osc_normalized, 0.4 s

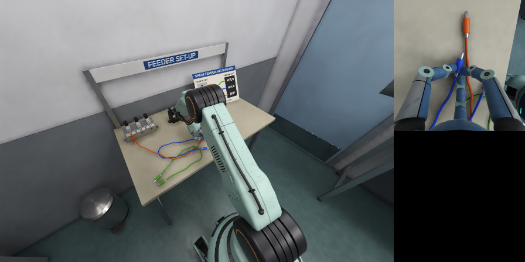R 508 -214 25, -26 -41 -87, -92 37 11, 7, tips 0 -14 145, 4 8 143, -7 8 143. Base. Camera 38 163 681, 57 -41 -71, -58 -81 0

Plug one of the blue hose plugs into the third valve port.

[0.000, 0.000, 0.025, 0.000, 0.000, 0.000, 0.91, 0.000, -0.012, 0.009, 0.016, 0.009, 0.016, -0.012, 0.009, 0.016, 0.000, 0.000, 0.000]
